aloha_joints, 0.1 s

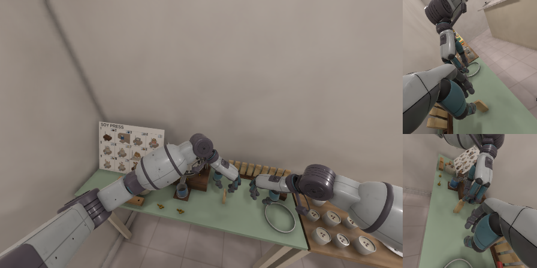R joints 50 69 -59 126 63 -47 2, 507 -215 131, 0 0 -100, 62 78 0, 19, tips 21 38 153, 34 78 155, 9 78 154. L joints 55 28 -53 107 73 -76 -37, 543 -63 136, -1 -2 -100, 11 99 -2, 24, tips 21 -36 153, 34 -80 154, 9 -80 154. Torso joints 534. Base. Head 6 38. Camera 159 7 743, 78 8 -62, 11 -99 0
[0.959, 0.483, -0.933, 1.866, 1.279, -1.331, -0.644, 0.20, 0.021, -0.036, 0.153, 0.034, -0.080, 0.154, 0.009, -0.080, 0.154, 0.879, 1.210, -1.022, 2.203, 1.096, -0.821, 0.035, 0.16, 0.021, 0.038, 0.153, 0.034, 0.078, 0.155, 0.009, 0.078, 0.154, 0.534, 0.000, 0.000, 0.000, 0.106, 0.667]

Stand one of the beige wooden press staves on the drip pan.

[0.951, 0.479, -0.934, 1.856, 1.280, -1.319, -0.661, 0.20, 0.021, -0.036, 0.153, 0.034, -0.081, 0.154, 0.009, -0.081, 0.154, 0.878, 1.210, -1.022, 2.202, 1.098, -0.818, 0.033, 0.16, 0.021, 0.038, 0.153, 0.034, 0.078, 0.155, 0.009, 0.078, 0.154, 0.534, 0.000, 0.000, 0.000, 0.106, 0.668]
